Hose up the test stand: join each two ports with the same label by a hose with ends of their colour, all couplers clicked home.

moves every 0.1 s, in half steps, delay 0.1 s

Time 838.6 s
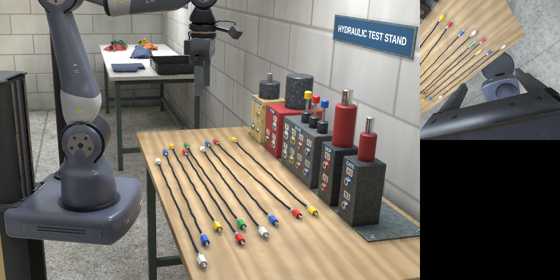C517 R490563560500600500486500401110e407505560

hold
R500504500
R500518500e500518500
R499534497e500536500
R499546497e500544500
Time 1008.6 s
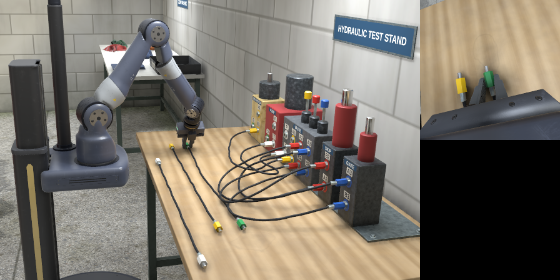C517 R474667762486586549596500527020e446544715

R504450504500512498500
R507444509500524500500
R515446512500532500500
R522450518500536500500
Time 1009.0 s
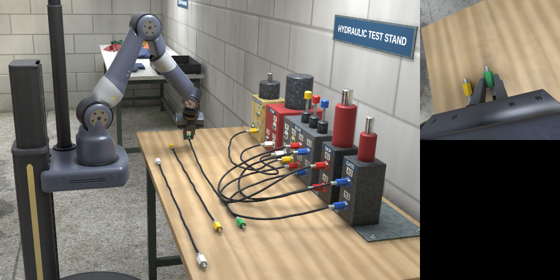C517 R476657764493586550599500514020e438538713

R525456525500536500500
R531464531500536500500
R534470536502536500500
R536478540502536500500
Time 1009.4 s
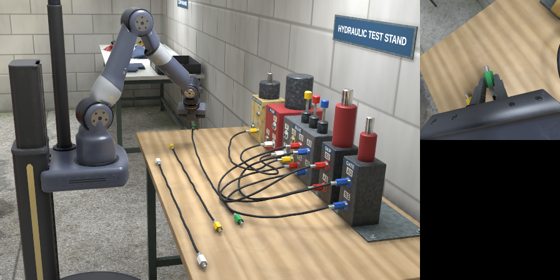C517 R482648770507587549599500487020e431534712

R536482542500538500500
R536488540500536500500
R538492538500536500500
R540496538500538500500
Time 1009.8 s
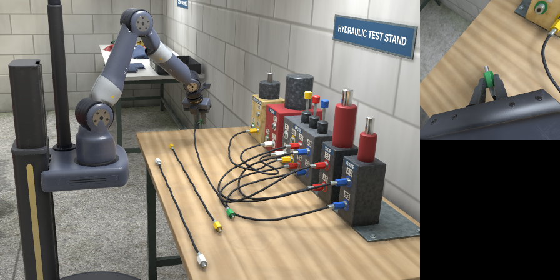C517 R491645779520587546592500460020e430535716

R540500538502538500500
R540504537502536500500
R541508531500536500500
R543512527500538500500
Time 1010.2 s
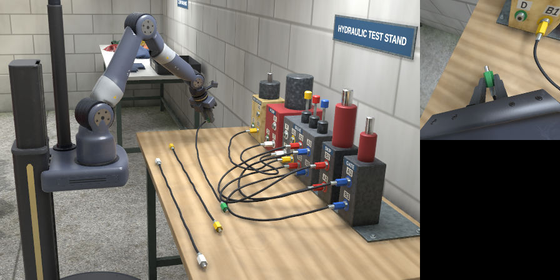C517 R500646788532587538577500436020e433539723

R546516525502538500500
R546518521502536500500
R548520517500536500500
R549520511500538500500
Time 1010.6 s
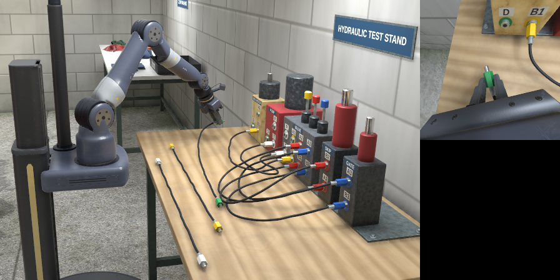C517 R510650793541587528557500418020e438546731

R549518509500538500500
R549514509500536498500
R548512507500534498500
R542508506502522500500
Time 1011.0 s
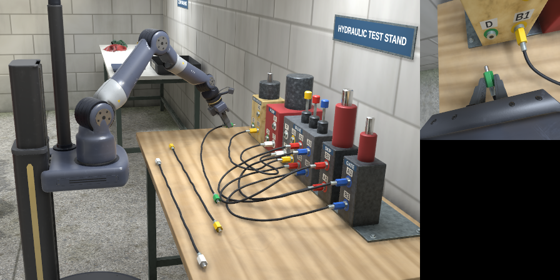C517 R522654796547587515532499405020e444555738

R536504506502512500500
R528500503
R518498502
R510498499
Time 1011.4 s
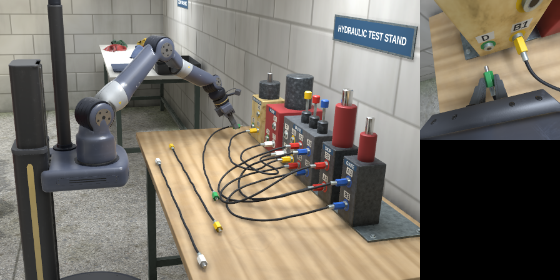C517 R529655798548587512524500403020e448561741

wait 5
R498496498
hold
hold
hold
R507496491
R516494484
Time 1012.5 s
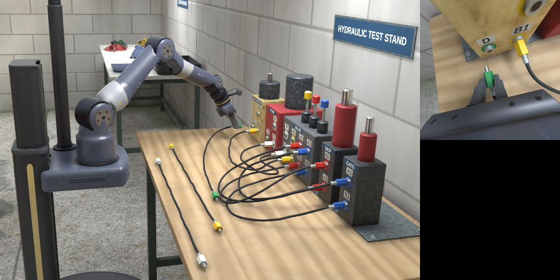C517 R530655798548587512524500403020e449562741

R522496484
R521498488
R519498494
R519496496
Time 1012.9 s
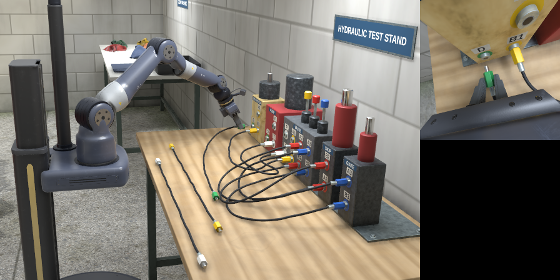C517 R535655795548587512524500403020e451564740

R520496500
R522496502
R524498505500502498500
R528496503
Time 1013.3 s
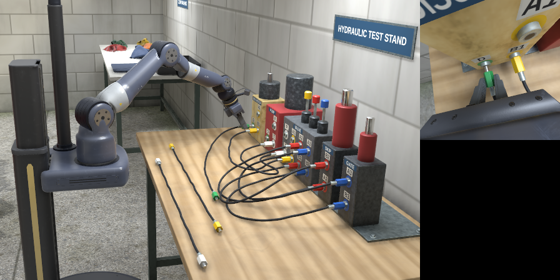C517 R539655796548587512524500403020e453567740

R536494506503500494500
R540494506
R540494506
R538494506
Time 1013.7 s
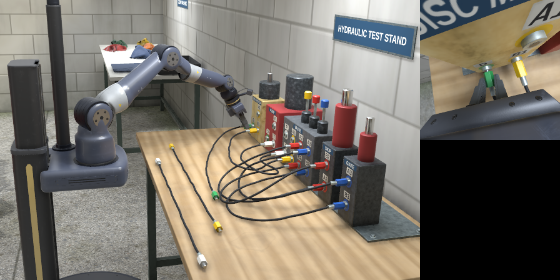C517 R542655796547588511523499403020e455571741

hold
R530494503
R514496500503500492500
R498496496503500494500
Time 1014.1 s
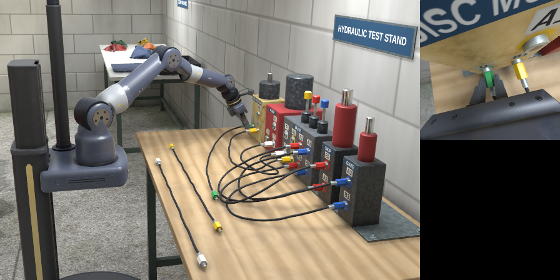C517 R542655797547588511523500403020e456571741

R496496496
hold
R499496494
hold
R498496496500502500516
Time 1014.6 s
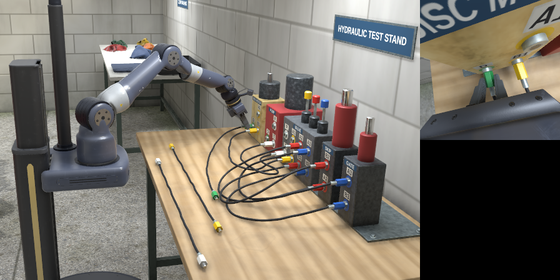C517 R542655797548587512524500403020e455569740

R498496496
R498494496
R494486497
R485474492
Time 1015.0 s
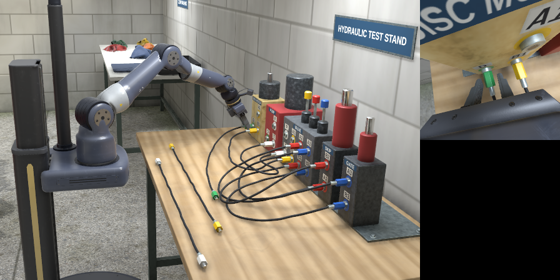C517 R542655796548587512523500403036e455569740

R464456476
R448446456500498500500
R447456434500492500500
R451474414500486500500
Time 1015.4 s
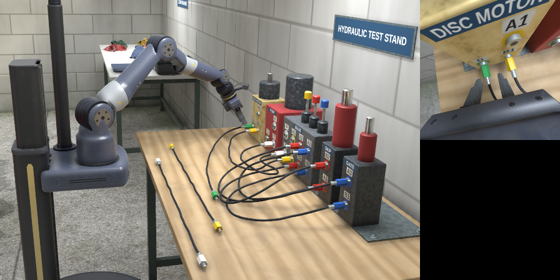C517 R535647791549587512524500403036e449558736

R460486403500480500500
R466490402500474500500
R470494402500472500500
R472496401498474500500
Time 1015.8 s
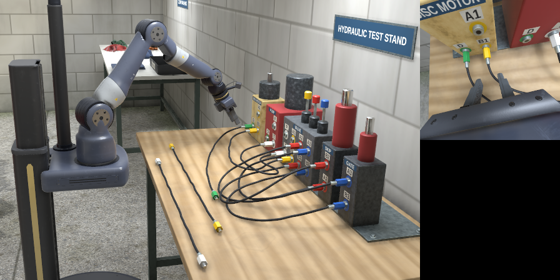C517 R526643771546586519538500408036e442544722

R475496397498472502500
R477498397500472502500
R479498397500472500500
R481498397498472500500
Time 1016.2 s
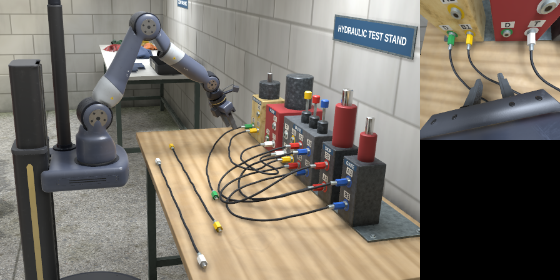C517 R521642750541587529556501417036e438537708

R481500399498472500500
R481500397498470500500
R481500399500470500500
R483502398500472500500
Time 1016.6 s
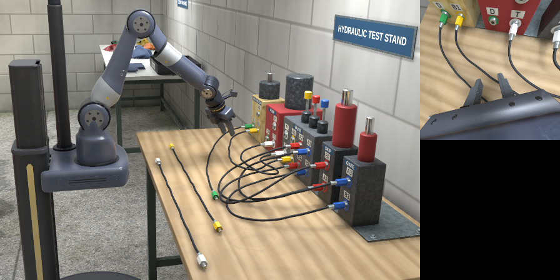C517 R516642727534587536573500432036e436534696

R483502396498472500500
R483502400498472500500
R481504397498472500500
R483504398500472500500
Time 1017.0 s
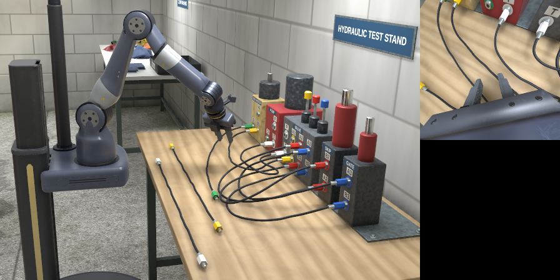C517 R513643705526586543586500449036e437534686

R483504398500472500500
R483506396498472500500
R483508396498472500500
R485510400500472502500
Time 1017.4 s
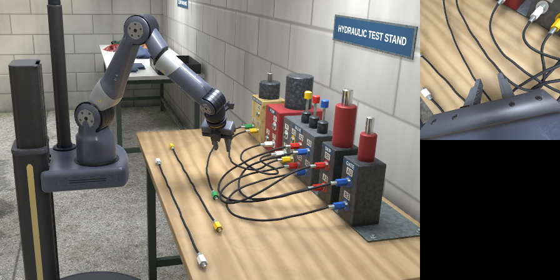C517 R509644682516586548595500468036e440538674

R485510398500472502500
R483512398498474500500
R483514398498474500500
R485518400500472500500
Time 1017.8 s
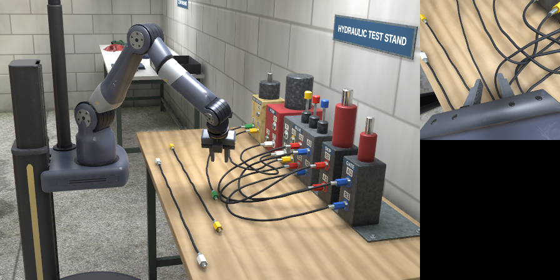C517 R506646659506586550599500489036e444544662

R486524406500472500500
R485530412498474500500
R489532436498478500500
R492532459500482500500
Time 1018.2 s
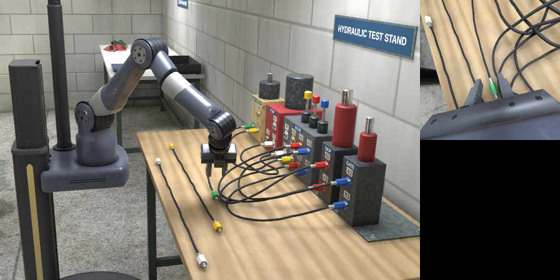C517 R503651638495586550600500510036e449554650

R494522479500490500500
R497512494
R500504500
hold
